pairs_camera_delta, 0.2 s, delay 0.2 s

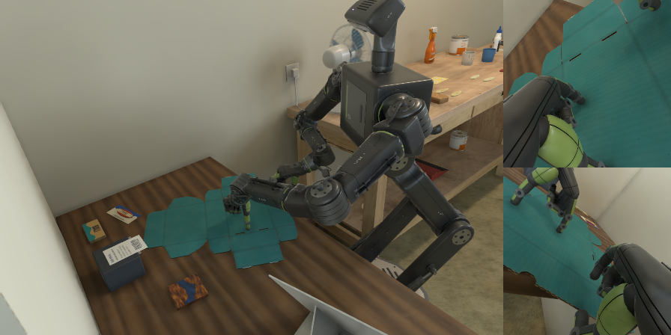R 104 94 1367, -39 83 40, -91 -28 -31, 27, tips 16 18 107, 16 75 108, 6 44 74, -10 40 66, -21 39 60. L -31 177 1248, 9 87 49, 37 43 -82, 61, tips 13 6 124, 14 -97 125, 6 -44 74, -10 -40 66, -21 -39 60. Base. Camera 778, -10 -87 -49

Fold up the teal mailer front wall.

R: position x=-1 y=+1 z=+0 rotation rx=+0.0 ry=+0.0 rz=-0.1 thumb thumb_x=+0 thumb_y=+0 thumb_z=+0 index index_x=+0 index_y=+0 index_z=+0 middle middle_x=+0 middle_y=+0 middle_z=+1 ring ring_x=+0 ring_y=+0 ring_z=+0 little little_x=+0 little_y=+0 little_z=+0 | L: position x=+15 y=+17 z=+10 rotation rx=-1.7 ry=+1.0 rz=-1.1 grip=-2 thumb thumb_x=+3 thumb_y=-5 thumb_z=+2 index index_x=+1 index_y=-5 index_z=+0 middle middle_x=+0 middle_y=+0 middle_z=+0 ring ring_x=+0 ring_y=+0 ring_z=+0 little little_x=+0 little_y=+0 little_z=-1 | base forward=+0 left=+0 turn_left=+0.0
